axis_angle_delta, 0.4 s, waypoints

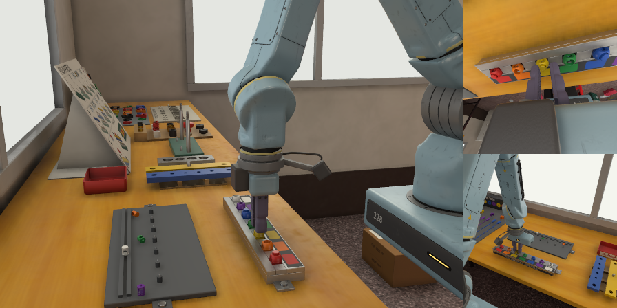R 445 53 43, 0 0 -100, -1 -100 0, 15. Base. Camera 626 693 321, -20 -95 -24, -98 21 -1

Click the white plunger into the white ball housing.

position: 0.5 0.1 0.8; rotation: 0.00 0.00 1.00 3.0
base: 0.0 0.0 0.0
